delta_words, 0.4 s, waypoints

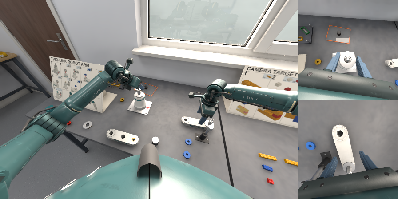R 288 489 349, 0 100 0, 24 0 97, 68. L -63 374 479, 34 79 52, 84 0 -54, 49. Base. Head 0 45. Camera 552, 0 71 71, 100 0 0

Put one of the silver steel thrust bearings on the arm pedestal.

R right 0 tipaway 0 L down 12 tipaway 0 close 10 B500500500
